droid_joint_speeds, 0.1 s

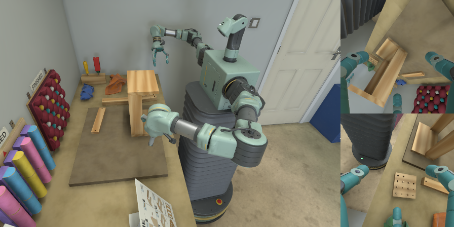R joints 92 101 -87 88 -94 125 140, 273 -521 273, 3 65 -76, 98 -16 -10, 108, tips 0 -62 147, 53 31 147, -54 31 147. L joints 111 61 -110 110 -71 73 84, 438 199 290, -4 -60 -80, 38 73 -57, 108, tips 0 62 147, 54 -31 147, -54 -31 147. Torso joints 426. Base. Camera 555 828 900, -22 -75 -63, -97 24 6

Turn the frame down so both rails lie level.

[-0.14, -0.33, -0.39, -0.21, 0.95, -0.68, 0.08, 0.24, 0.000, 0.000, 0.000, 0.000, 0.000, 0.000, 0.000, 0.000, 0.000, -0.40, -0.07, 0.10, -0.18, 0.55, -0.44, 0.72, 0.24, 0.000, 0.000, 0.000, 0.000, 0.000, 0.000, 0.000, 0.000, 0.000, 0.000, 0.000, 0.000, 0.00]
